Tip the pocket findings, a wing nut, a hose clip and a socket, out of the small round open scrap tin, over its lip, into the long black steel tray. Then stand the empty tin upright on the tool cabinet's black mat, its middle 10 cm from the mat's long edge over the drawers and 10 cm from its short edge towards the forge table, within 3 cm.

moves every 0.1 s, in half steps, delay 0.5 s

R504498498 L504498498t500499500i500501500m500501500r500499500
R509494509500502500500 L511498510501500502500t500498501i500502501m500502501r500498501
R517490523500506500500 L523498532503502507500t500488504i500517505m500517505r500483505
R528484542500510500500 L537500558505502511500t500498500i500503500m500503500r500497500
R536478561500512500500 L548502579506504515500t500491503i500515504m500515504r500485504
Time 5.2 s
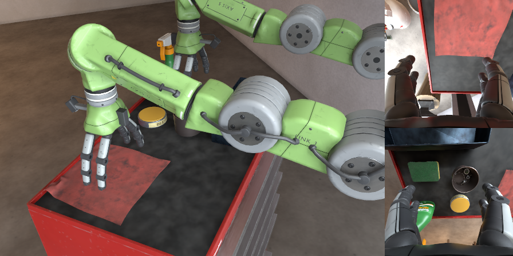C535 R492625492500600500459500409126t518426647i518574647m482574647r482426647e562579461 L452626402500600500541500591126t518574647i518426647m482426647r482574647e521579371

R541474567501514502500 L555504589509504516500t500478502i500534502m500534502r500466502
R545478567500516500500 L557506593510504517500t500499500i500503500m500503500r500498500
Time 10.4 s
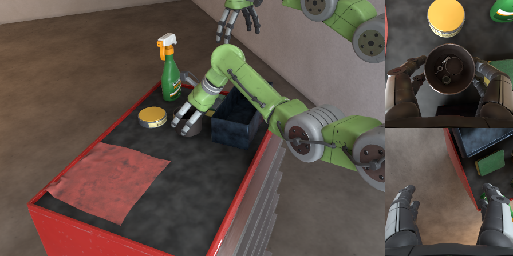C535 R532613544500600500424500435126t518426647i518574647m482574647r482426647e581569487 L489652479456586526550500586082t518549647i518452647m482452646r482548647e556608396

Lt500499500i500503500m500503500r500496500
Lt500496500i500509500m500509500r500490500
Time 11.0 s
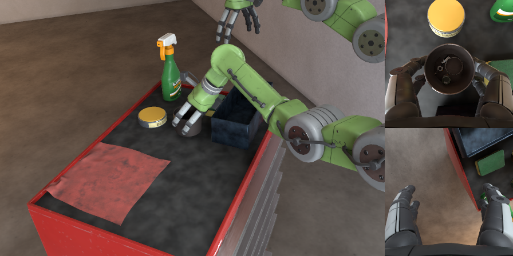C535 R532613544500600500424500435126t518426647i518574647m482574647r482426647e581569487 L489652479456586526551500586074t518546647i518456647m482456647r482545647e556608396

L503464497
L505448498505488498500
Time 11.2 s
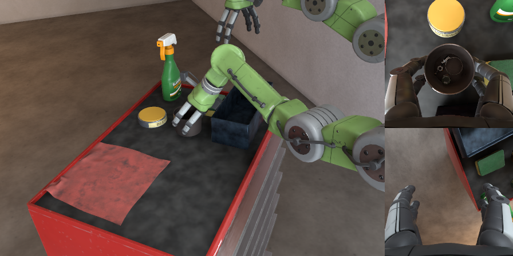C535 R532613544500600500424500435126t518426647i518574647m482574647r482426647e581569487 L489652479456586526550500586072t518546647i518458647m482457647r482544647e556608396

L510444498511474495500
L513446499518464492500
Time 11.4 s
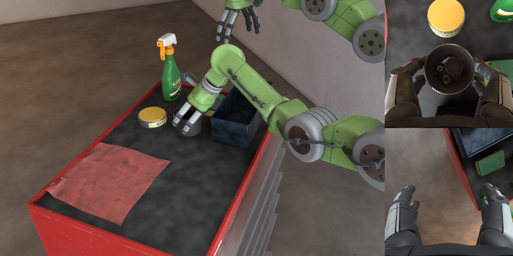C535 R532613544500600500424500435126t518426647i518574647m482574647r482426647e581569487 L489652479456586526550500586071t518545647i518458647m482457647r482544647e556608396

L514456498519458489500
L514462498520454487500
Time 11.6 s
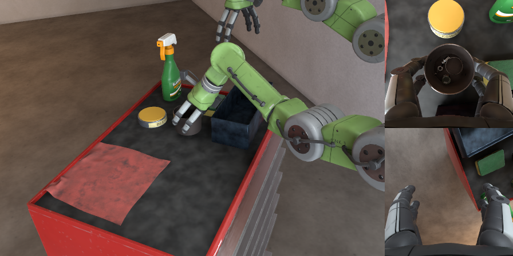C535 R532613544500600500424500435126t518426647i518574647m482574647r482426647e581569487 L489649479456586526550500586071t518545647i518458647m482458647r482544647e556607396

L513464501520454487500
L515468500521454488500
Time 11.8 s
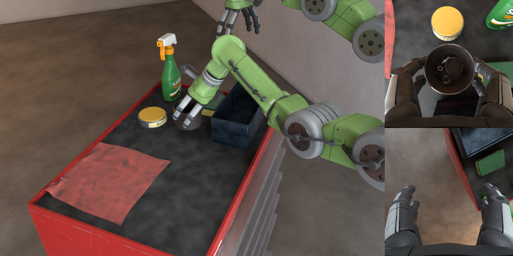C535 R532613544500600500424500435126t518426647i518574647m482574647r482426647e581569487 L490643479455586526542495590071t518545647i518458647m482458647r482544647e556606397

L520468500521454488500
L522470499521456488500
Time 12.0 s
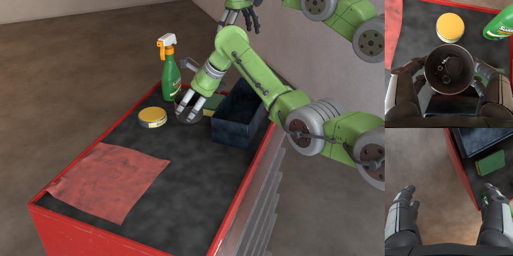C535 R532613544500600500424500435126t518426647i518574647m482574647r482426647e581569487 L491639479455585525528487595071t518545647i518458647m482458647r482544647e557605398

L520472500521456488500
L522474499521454488500
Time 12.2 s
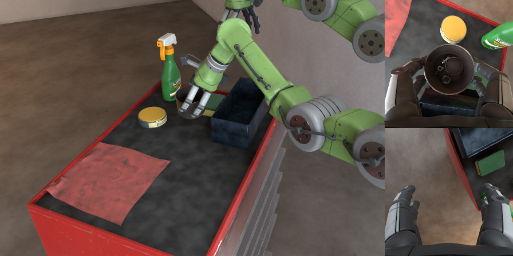C535 R532613544500600500424500435126t518426647i518574647m482574647r482426647e581569487 L493635480455586524510478597071t518545647i518458647m482458647r482544647e557603399

L522478499520454487500
L524480500520454487500
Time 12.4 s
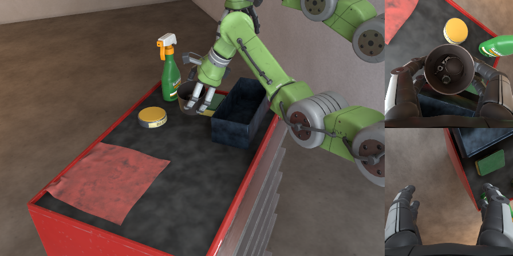C535 R532613544500600500424500435126t518426647i518574647m482574647r482426647e581569487 L495632480454586523492470595071t518545647i518458647m482457647r482544647e557602400

L524482500521454488500
L524486500521456488500
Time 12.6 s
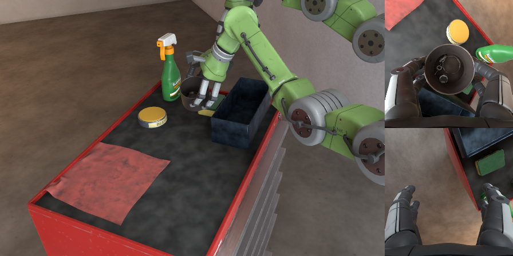C535 R532613544500600500424500435126t518426647i518574647m482574647r482426647e581569487 L497629481454586522475463590071t518545647i518458647m482457647r482544647e558602401

L526488499521456488500
L529490500521454488500
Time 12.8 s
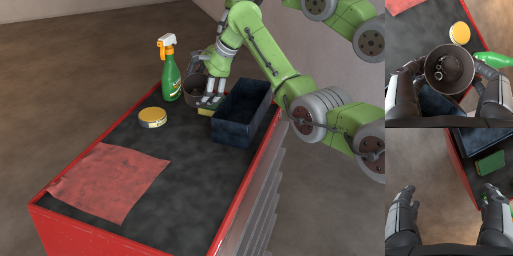C535 R532613544500600500424500435126t518426647i518574647m482574647r482426647e581569487 L499627481455586521458458581071t518545647i518458647m482457647r482544647e559601402

L529492500520454487500
L529492502520454487500
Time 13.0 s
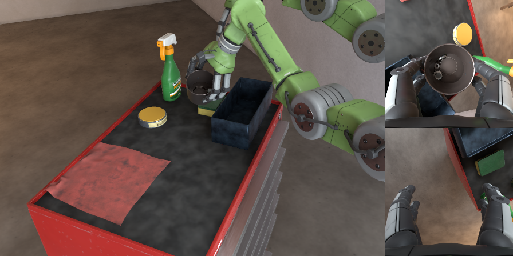C535 R532613544500600500424500435126t518426647i518574647m482574647r482426647e581569487 L501625481455587520443455569071t518545647i518458647m482457647r482544647e560600403

L531494501521454488500
L533496501521454488500
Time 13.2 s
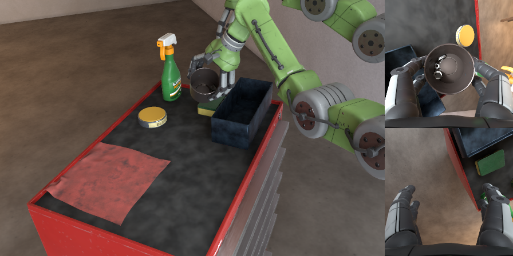C535 R532613544500600500424500435126t518426647i518574647m482574647r482426647e581569487 L504624482455587520431452554071t518545647i518458647m482457647r482544647e561600404

L535498500521456488500
L538498501521456488500
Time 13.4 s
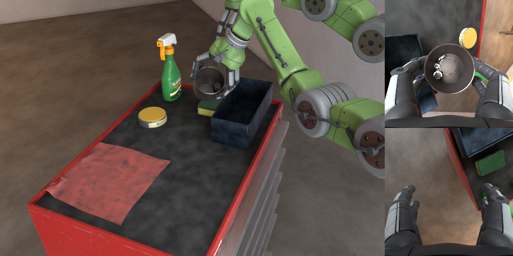C535 R532612544500600500424500435126t518426647i518574647m482574647r482426647e581569487 L507624482456588519421452538071t518545647i518458647m482457647r482544647e562600404

L538500501520456487500
L534500502519462489500
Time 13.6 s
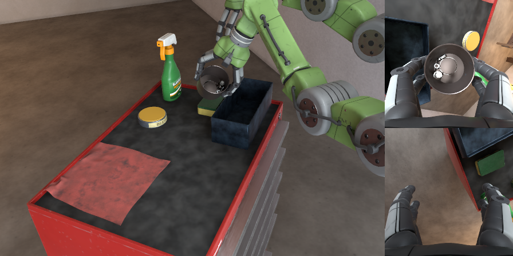C535 R532613544500600500424500435126t518426647i518574647m482574647r482426647e581569487 L510623483457588518414454519071t518545647i518458647m482457647r482544647e563600405

L527498501514470492500
L517500499508482494500
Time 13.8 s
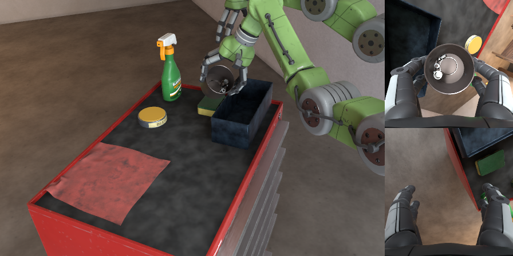C535 R532613544500600500424500435126t518426647i518574647m482574647r482426647e581569487 L514623483457589518410457501071t518545647i518458647m482457647r482544647e565600406

hold
hold
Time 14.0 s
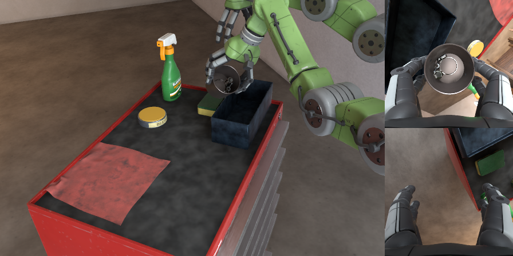C535 R532612544500600500424500435126t518426647i518574647m482574647r482426647e581569487 L518623484459589518409461482071t518545647i518458647m482457647r482544647e566601406

hold
L502496495507498506500
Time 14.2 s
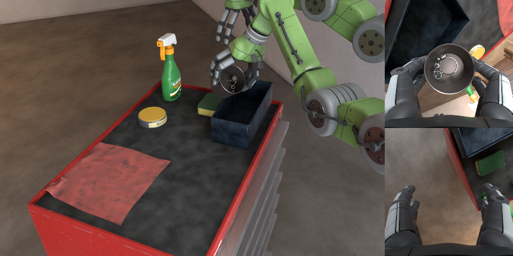C535 R532613544500600500424500435126t518426647i518574647m482574647r482426647e581569487 L521624484459589518411466470071t518545647i518458647m482457647r482544647e568601406

L504498494516494512500
L504500494523492518500
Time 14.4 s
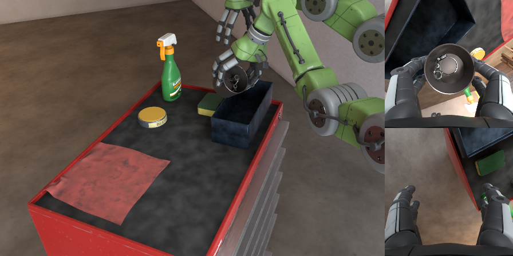C535 R532613544500600500424500435126t518426647i518574647m482574647r482426647e581569487 L521624484460590518412467466071t518545647i518458647m482457647r482544647e568602406

L504500494526490519500
L504500494528490518500
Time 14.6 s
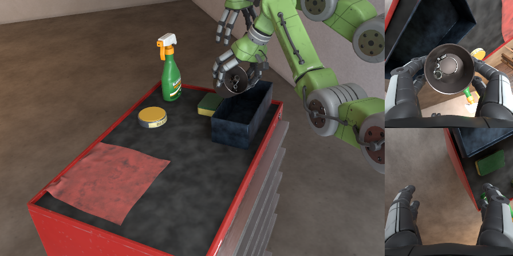C535 R532613544500600500424500435126t518426647i518574647m482574647r482426647e581569487 L521624484460590518412467467071t518545647i518458647m482457647r482544647e568602406

L504500494529490520500
L502502495529490520500
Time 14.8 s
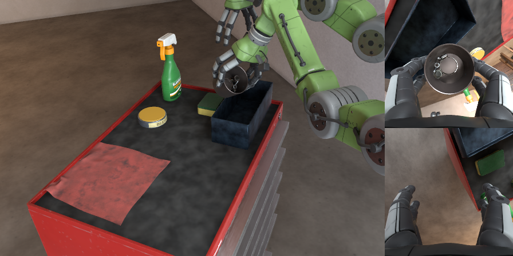C535 R532613544500600500424500435126t518426647i518574647m482574647r482426647e581569487 L521624484456587522414465463071t518545647i518458647m482457647r482544647e569605404

L502504495527490521500
L502504495527490521500
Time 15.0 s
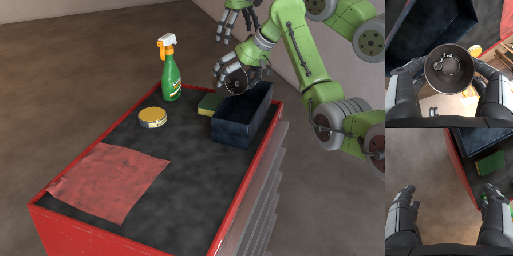C535 R532612544500600500424500435126t518426647i518574647m482574647r482426647e581569487 L521624484449581529418463456071t518545647i518458647m482457647r482544647e572611401

L504504494529490520500
L505506496529490520500
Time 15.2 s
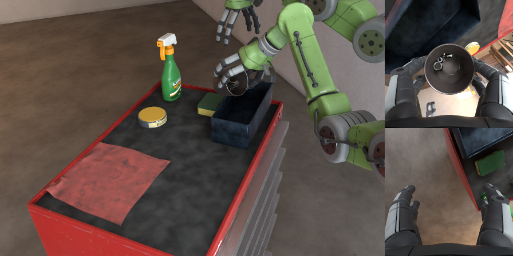C535 R532613544500600500424500435126t518426647i518574647m482574647r482426647e581569487 L521624484442574535422463449071t518545647i518458647m482457647r482544647e574616397

L503506497529490520500
L503504497529490520500
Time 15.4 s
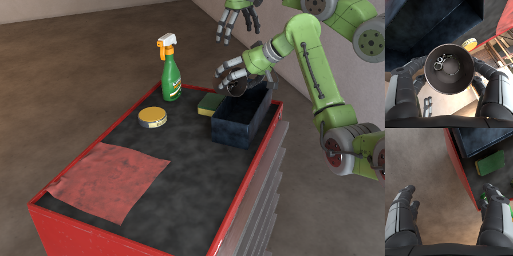C535 R532613544500600500424500435126t518426647i518574647m482574647r482426647e581569487 L521624484435565539427462443071t519545647i518458647m482457647r482544647e577621393

L503504497527490521500
L503504497527490521500
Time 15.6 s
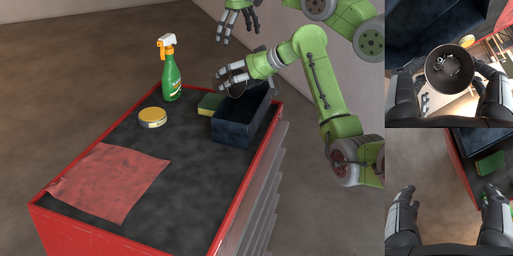C535 R532613544500600500424500435126t518426647i518574647m482574647r482426647e581569487 L521624484429556543432464436071t519545647i518458647m482457647r482544647e579625389

L503502497529490520500
L503502497529490520500
